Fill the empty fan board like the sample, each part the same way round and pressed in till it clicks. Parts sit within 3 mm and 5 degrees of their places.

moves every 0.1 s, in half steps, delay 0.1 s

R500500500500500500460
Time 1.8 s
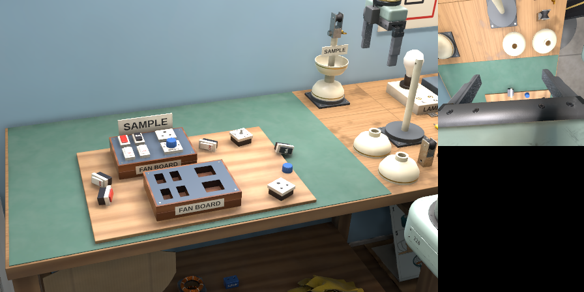C531 R597633577500600500530500405110e621546495

R491510497498510501460
R474524491495526503464
R456540486490542507500
R446554482488554511500
R439560479489560512500
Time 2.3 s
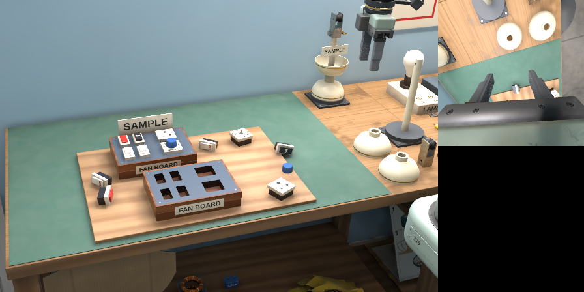C531 R590640574496600495506495400062e620546497

R436560479490560514500
R436560479491560516500
R436560479494562516500
R436558479495560518500
R437558480498560518500
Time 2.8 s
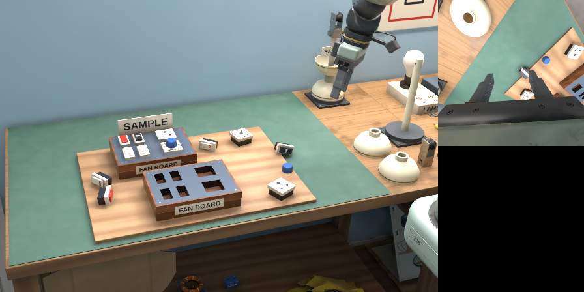C531 R572657568478597495451485414062e616548503

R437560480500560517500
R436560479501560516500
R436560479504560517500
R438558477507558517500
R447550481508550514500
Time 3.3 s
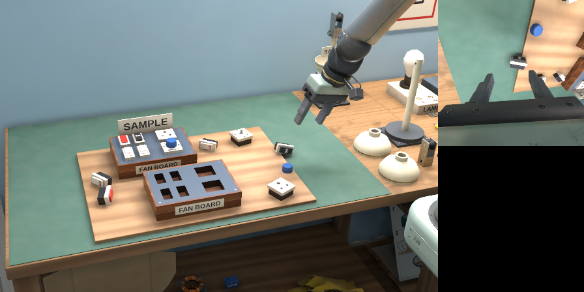C531 R554674563464592514415474454062e610550506

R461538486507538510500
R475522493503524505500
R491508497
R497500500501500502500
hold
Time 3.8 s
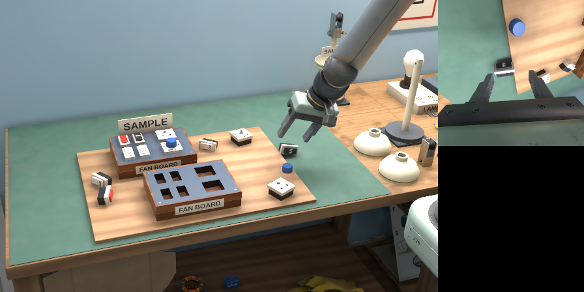C531 R547681560464590526408470476062e604553510

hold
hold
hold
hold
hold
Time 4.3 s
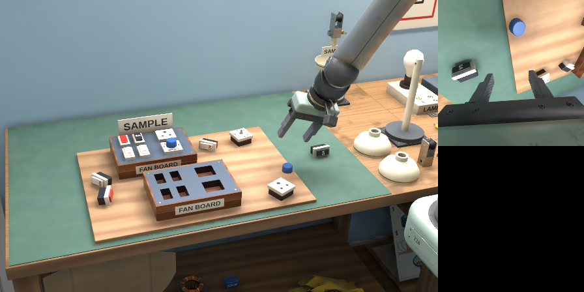C531 R547681560464589526408470475062e606553511

R521506502503496491500
R546512502505494482500
R560512502507490475500
R571514504508490473500
R569518505511490473500
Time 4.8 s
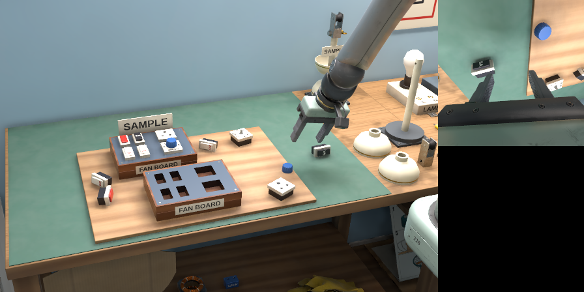C531 R557683561475593528406484469062e600552505

R565522506510490476500
R539532507506494484500
R514542510
R501538509500500497500
R501524504502500499500
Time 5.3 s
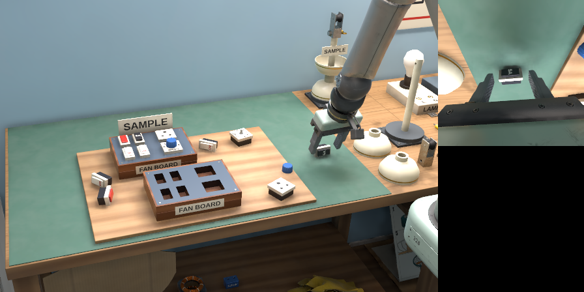C531 R569692563487594532407500463062e593555506

R498510501
hold
hold
R500500500500500500460
R500502500500500500460
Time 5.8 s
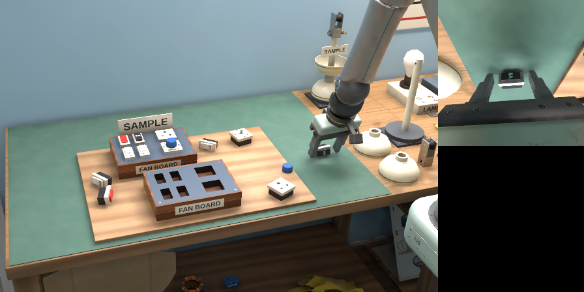C531 R568694563487594533407501463061e592557510

R500502500500500500460
R500502500500500500490
R500502500500500500490
R500502500500500500490
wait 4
R496474498496502498500
R488450494493506497500
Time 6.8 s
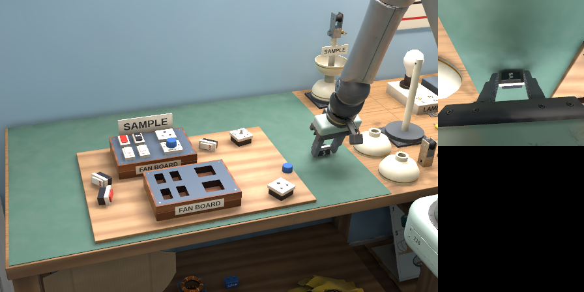C531 R568694563487593533407500463045e593557510

R467454484488516496500e454496420
R452474480481524494500
R447484476478526493500
R439484469474532494500
R422482462465540495500
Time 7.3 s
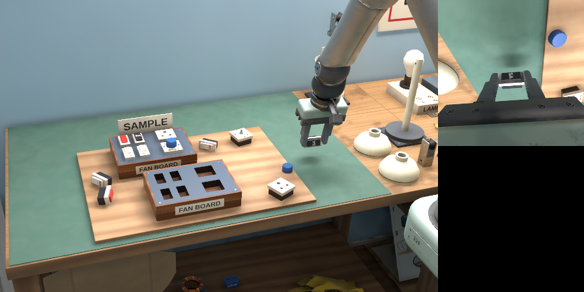C531 R559684559496598521402500479045e580557492

R409480456460546499500
R408478455458548503500
R406478453457548508500
R406480453458548513500
R408480455460548516500
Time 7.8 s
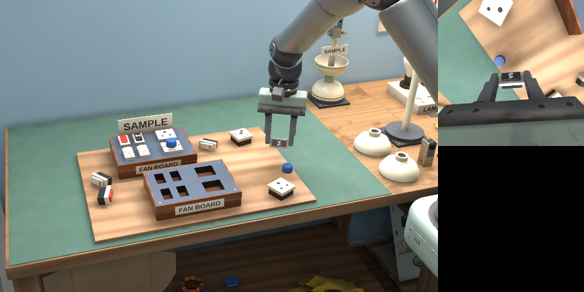C531 R535678547497599485402501521045e568565491

R406478456459548519500
R406478456462548522500
R406478456465548527500
R408476455467548530500
R408476455470550533500
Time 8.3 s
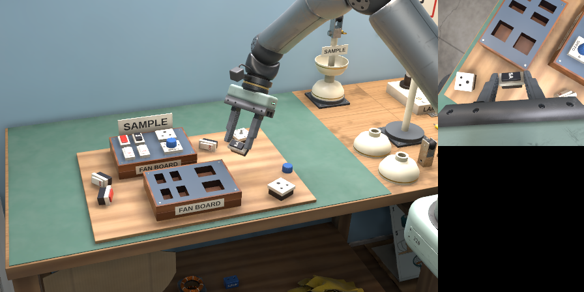C531 R509673534467585458422500562045e566569497

R406478456474550535500e507492493
R406478456476550536500e502494486
R417488461480546534500
R432506469486538529500
R454528479493526522500
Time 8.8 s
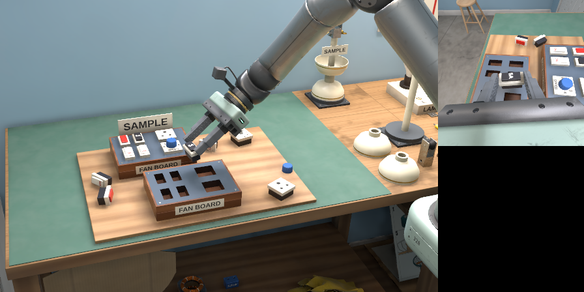C531 R483667522426557464457501590045e567568495

R478542489498514511500
R496538498500506503500
R501520502
R500506500500502500500
hold
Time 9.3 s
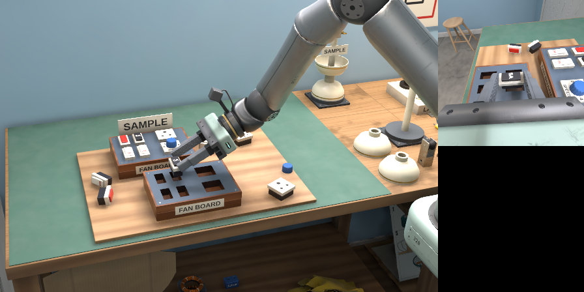C531 R477675519417548473469500595045e561573495

hold
hold
R499504506
R497506509
R497508507
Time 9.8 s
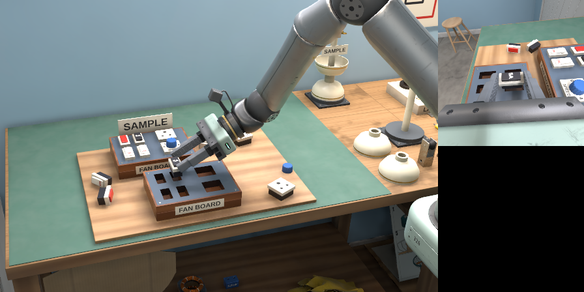C531 R476675520417548473469500595045e561573496

R501508502
R500508500
hold
R500502500
hold
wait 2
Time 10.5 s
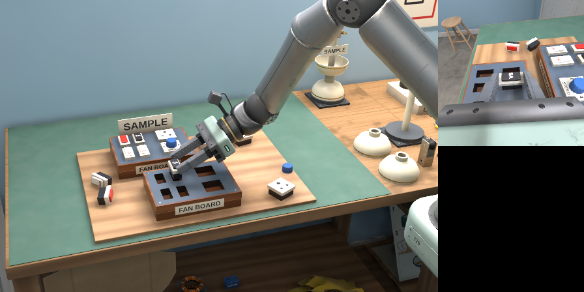C531 R476677520417548473469500595045e560575496

R500502500500498500500
R500506500
R501512502
R500514500
R500510500
hold
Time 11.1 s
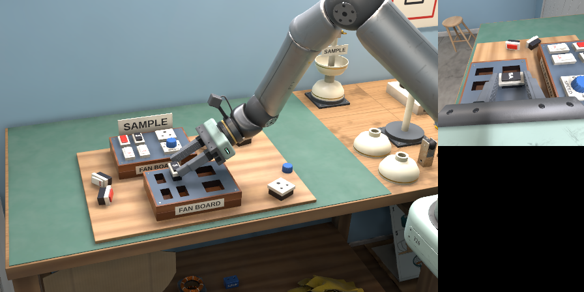C531 R476679520417548472468500595045e558576497

hold
R500510500
R500518500
R500522500500500497500
R497520500502500496500
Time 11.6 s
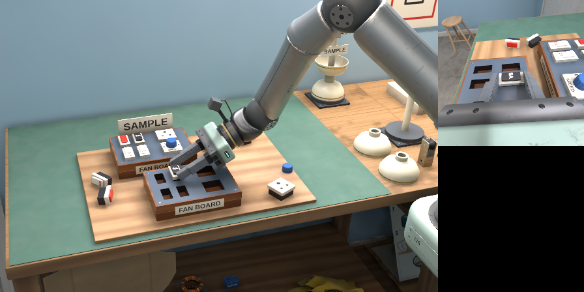C531 R476681520417548472468500595045e557577498

R496526498503500493500
R496524498501500492500
R496522498
hold
hold
R499510498500500497500
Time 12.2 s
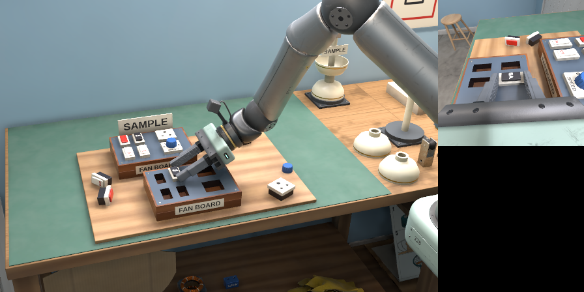C531 R476682520417549473468500595045e557578498

R500502500500500500500
R500498500
R500496500
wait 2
R500496500500500500512
hold
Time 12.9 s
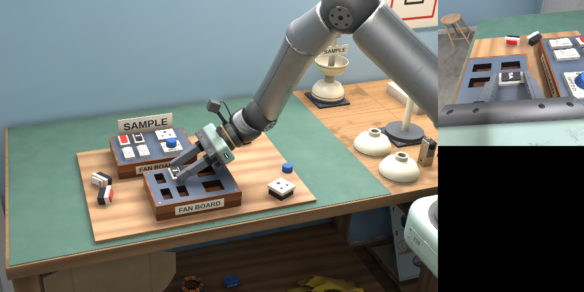C531 R476682520418550473468500595045e557578497

hold
hold
hold
hold
R504472499502498499505
R516448499503496493500
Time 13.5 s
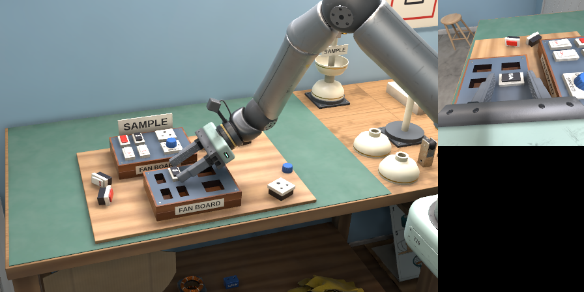C531 R476681520417549473468500595057e557578497

R557462497509488474500
R597494496517480454500e548446464
R616506495524478447500
R619512495527476445500
R621514499530476445500
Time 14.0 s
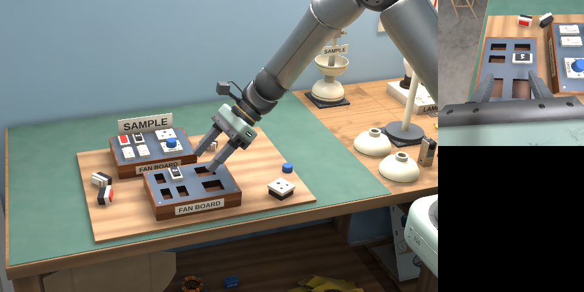C531 R495675519439574471456499590062e569564490

R620514497532476448500
R621512496535476449500
R615512498535476452500
R594510498529480461500
R568506499524486471500
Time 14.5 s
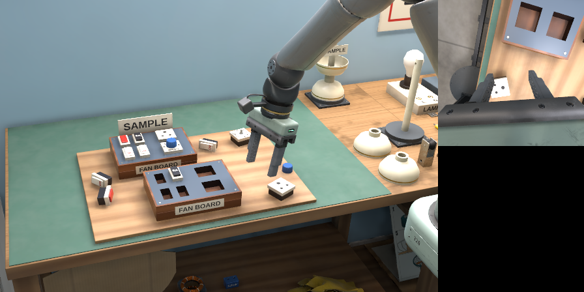C531 R527678518486598490437499578062e577557475

R538504498513494484500
hold
hold
R500502500
hold
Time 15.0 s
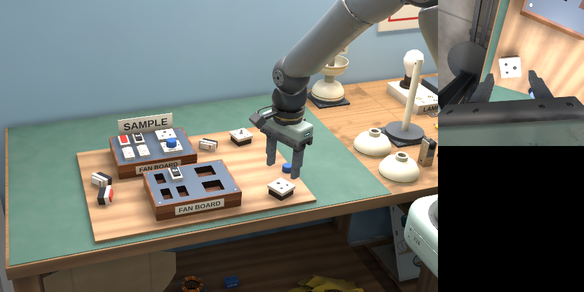C531 R537679518500600500432500574062e578557469

hold
R499518498
R499534498500498500500
R500540500
R502538499
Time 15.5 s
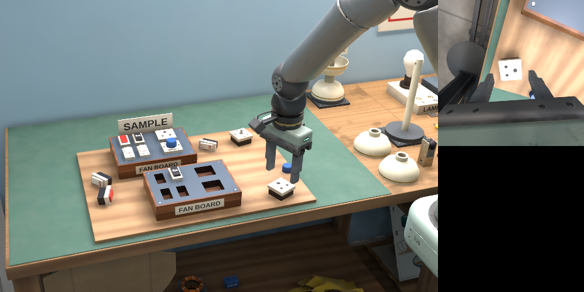C531 R537683518500600500432500573062e575559469

R502530499
R500520500
R500510500
hold
hold
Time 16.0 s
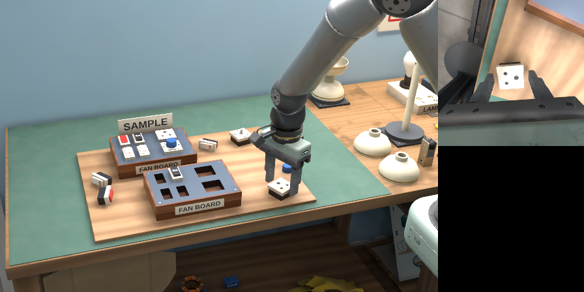C531 R537690518500600500432500573062e571562471

R500500500502500499460
R500500500502500499460
R500500500500500500460
R500500500500500500490
R500500500500500500490
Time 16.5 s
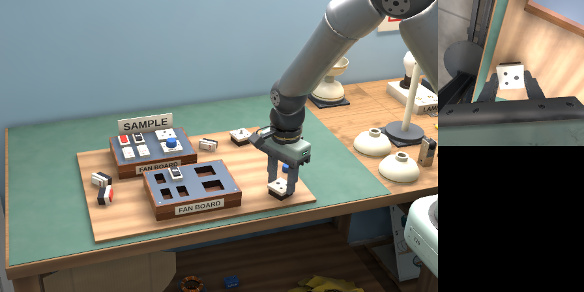C531 R537690518500600500432500573045e571562471

R500500500500500500490
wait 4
R478486503500506500500
R454470508500512500500
R435456511500518500500
R420446514500524500500
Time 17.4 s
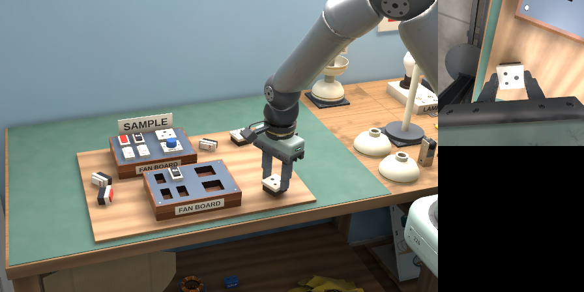C531 R532687519500600500435500576045e570563469

R413442515500526500500
R411442516501524502500
R411444516501524502500e466530490
R411452516500526500500
R417486514500524500500
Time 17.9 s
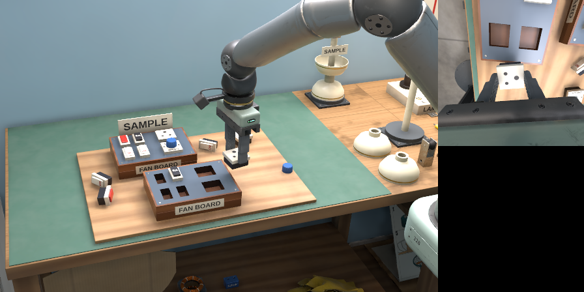C531 R508671523500600501455500589045e563569465

R430524515498520501500
R457544508498512501500
R485546503501504502500
R500528500
R502510499
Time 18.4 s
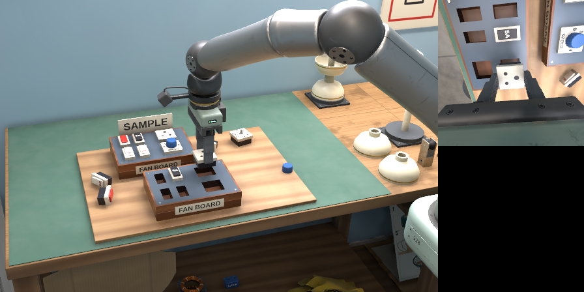C531 R493676526501600500469500595045e552580468

hold
R500500500
hold
hold
R500508500
R500518500500502500500
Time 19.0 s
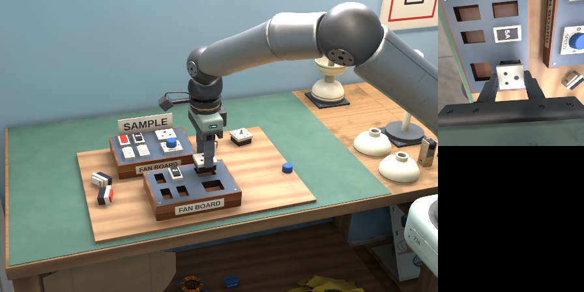C531 R493677526500600500469500595045e551581467

R501520502
R501516502
R500510500
R500506500
hold
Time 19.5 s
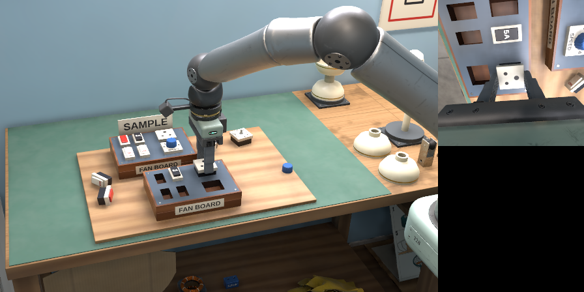C531 R493681526500600500469500595045e550582468

hold
R500508500
R500516500
R500520500
R500522500
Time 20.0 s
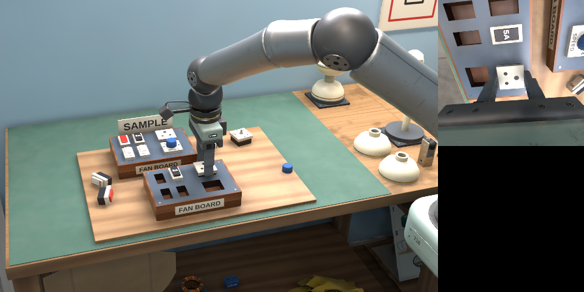C531 R493683526500600500470500595045e549583468

R500528500
R500536500
hold
hold
R500518500
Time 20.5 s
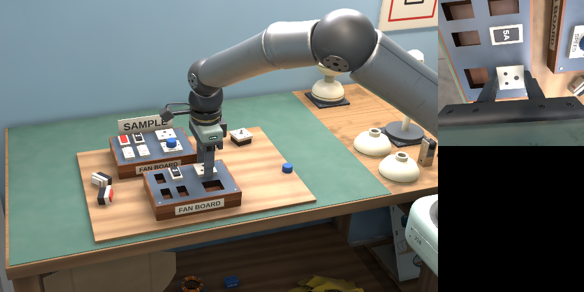C531 R493684526500600500470500595045e549584468

R500504500500500500500
R500498500
hold
hold
R500498500500500500512
hold
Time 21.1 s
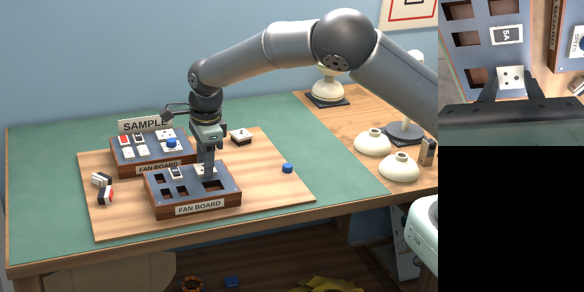C531 R493684526500600500470500595045e549583468

hold
hold
hold
hold
R501472502
R500448507500494497494
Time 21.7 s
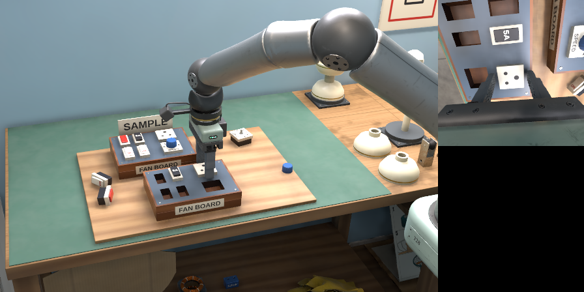C531 R493683526500600500470500595057e549583468

R498456533503476491500
R496480561507456483500
R497492576511446480500
R498496577513444481500
R496498578517446483500
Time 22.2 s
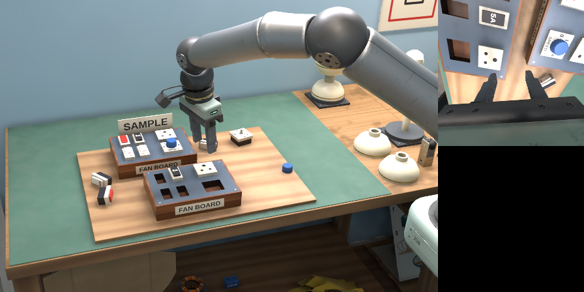C531 R493675539511599509439500579051e548585474

R496500578519446485500
R497500573517448486500
R498504567516454489500
R500518549513468494500
R502528530508482497500
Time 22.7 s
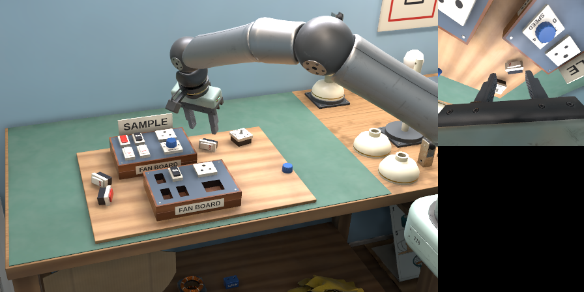C531 R492675559515594531409500542051e545591481

R502522513
R501510504
hold
R500500500
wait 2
R502518503
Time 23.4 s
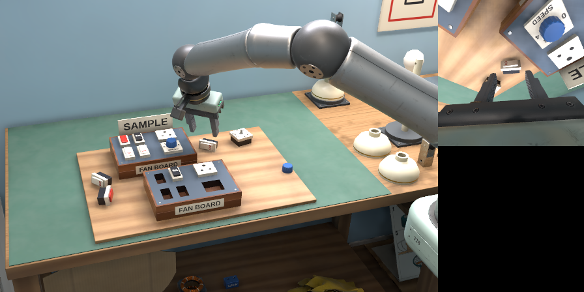C531 R492679562514593533407500537051e543593482

R503534508
R504540509
R503536508
R502530506
R502520506
